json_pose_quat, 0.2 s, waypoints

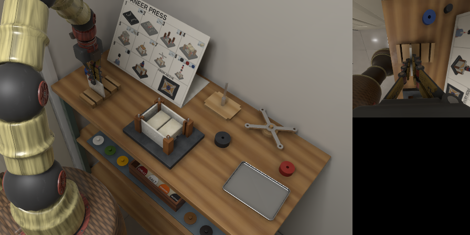R 466 389 100, 0 1 -100, 100 3 0, 5. Base. Camera -50 -472 1081, 47 41 -78, 68 -73 3
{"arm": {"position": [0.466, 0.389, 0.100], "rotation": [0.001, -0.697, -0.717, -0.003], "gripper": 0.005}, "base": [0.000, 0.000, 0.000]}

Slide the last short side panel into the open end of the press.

{"arm": {"position": [0.471, 0.356, 0.120], "rotation": [0.001, -0.697, -0.717, -0.001], "gripper": 0.000}}
